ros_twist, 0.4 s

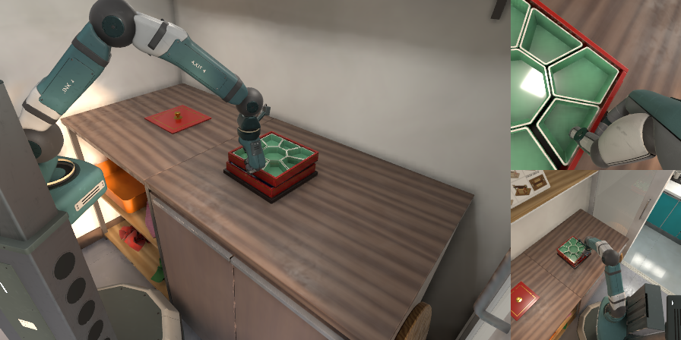R 348 -442 74, 39 46 -80, -52 -61 -60, 0, tips 42 49 117, 21 47 121, 6 41 64. Base. Camera -480 -671 640, 81 20 -56, 24 -97 1

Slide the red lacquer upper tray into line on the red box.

twist: {linear: {x: -0.005, y: 0.009, z: -0.001}, angular: {x: 0.00, y: 0.01, z: -0.09}}
gripper: {position: 0.000}
thumb: {thumb_x: 0.000, thumb_y: 0.000, thumb_z: 0.000}
index: {index_x: 0.000, index_y: 0.000, index_z: -0.002}
middle: {middle_x: 0.000, middle_y: 0.000, middle_z: 0.000}
cmd_vel: {linear: {x: 0.000, y: 0.000}, angular: {z: 0.000}}
